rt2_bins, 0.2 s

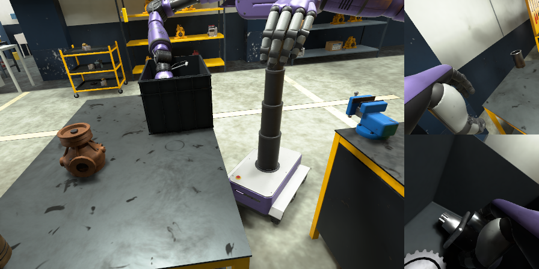R 696 -309 974, 2 11 -99, 78 62 9, 83, tips 28 28 218, 36 137 220, 7 136 220, -22 137 212, -48 153 191. L 763 287 1348, 38 -6 -92, -90 -27 -35, 90, tips 27 -24 218, 37 -140 219, 7 -140 220, -22 -141 213, -48 -145 192. Camera 1525 625 1539, -65 -57 -50, -63 78 -7

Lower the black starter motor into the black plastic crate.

0 128 128 128 128 128 128 153 128 128 128 128 128 128 128 128 128 128 128 128 128 128 128 128 128 128 128 128 128 119 128 128 128 128 128 128 128 128 128 128 128 128 128 128 128
